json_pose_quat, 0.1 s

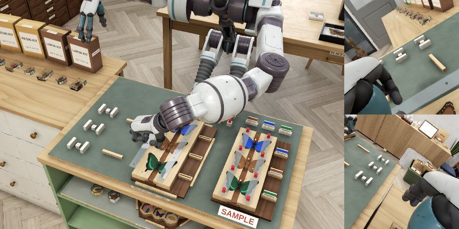R 540 -428 233, 0 0 -100, 100 0 0, 119, tips 21 -14 152, 30 130 154, 6 130 155. L 921 -15 74, -6 -4 -100, 2 100 -4, 5, tips 24 -40 133, 27 -75 135, 9 -55 84. Base. Camera 1681 392 988, -69 -28 -67, -38 93 0
{"right": {"position": [0.540, -0.428, 0.233], "rotation": [0.000, -0.707, -0.707, -0.001], "gripper": 0.119, "thumb": [0.021, -0.014, 0.152], "index": [0.030, 0.130, 0.154], "middle": [0.006, 0.130, 0.155]}, "left": {"position": [0.921, -0.015, 0.074], "rotation": [0.029, -0.010, -0.999, 0.020], "gripper": 0.005, "thumb": [0.024, -0.040, 0.133], "index": [0.027, -0.075, 0.135], "middle": [0.009, -0.055, 0.084]}, "base": [0.000, 0.000, 0.000]}

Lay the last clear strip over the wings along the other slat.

{"right": {"rotation": [0.000, -0.707, -0.707, 0.000]}, "left": {"position": [0.920, 0.008, 0.068], "rotation": [0.037, -0.014, -0.999, 0.018], "gripper": 0.002, "thumb": [0.025, -0.042, 0.132], "index": [0.027, -0.074, 0.135]}}
